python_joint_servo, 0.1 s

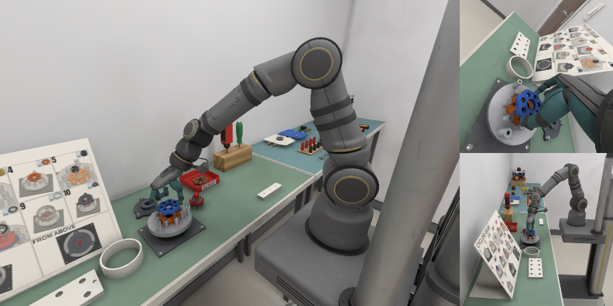R joints -27 15 3 113 46 29 -74, 408 282 90, -1 -1 -100, 39 92 -1, 36, tips 12 5 104, 13 70 105, 6 37 53. Torso joints 481. Base. Camera -72 489 453, 67 -63 -39, -68 -73 -1
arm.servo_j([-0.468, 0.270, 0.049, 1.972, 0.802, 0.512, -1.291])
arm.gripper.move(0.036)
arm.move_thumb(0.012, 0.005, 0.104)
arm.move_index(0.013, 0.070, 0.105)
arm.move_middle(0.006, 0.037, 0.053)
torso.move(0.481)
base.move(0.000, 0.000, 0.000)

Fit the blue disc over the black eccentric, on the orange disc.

arm.servo_j([-0.464, 0.282, 0.058, 1.974, 0.822, 0.495, -1.311])
arm.gripper.move(0.021)
arm.move_thumb(0.013, 0.017, 0.104)
arm.move_index(0.014, 0.060, 0.105)
arm.move_middle(0.006, 0.037, 0.054)
